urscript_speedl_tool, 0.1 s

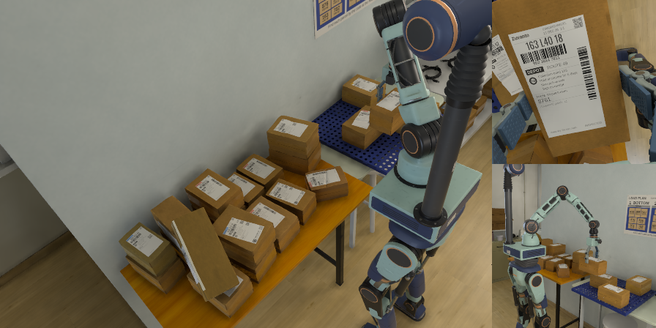R 459 1041 1351, 0 100 0, 69 0 -73, 108. Base. Camera 2027, -11 68 72, 99 16 0

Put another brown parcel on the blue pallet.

speedl(in_tool([0.010, 0.013, 0.118, 0.00, 0.00, 0.00]), a=5)
rq_move(65)
set_base([0.000, 0.000, 0.00])
